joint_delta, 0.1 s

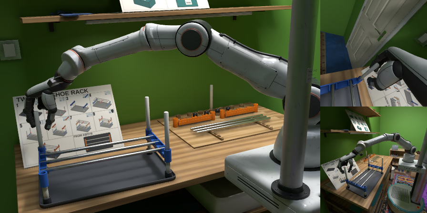R joints -48 54 51 -13 33 -2, 649 670 205, 11 11 -99, 70 70 16, 32, tips 21 40 176, 33 93 178, 9 93 178, -14 57 92, -30 56 84. Torso joints 544. Base. Camera -592 727 602, 88 -38 -29, -41 -91 -4

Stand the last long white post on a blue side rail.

R520496502531502458499t500501500i500499500m500500500r500500502l500500500 B500500500
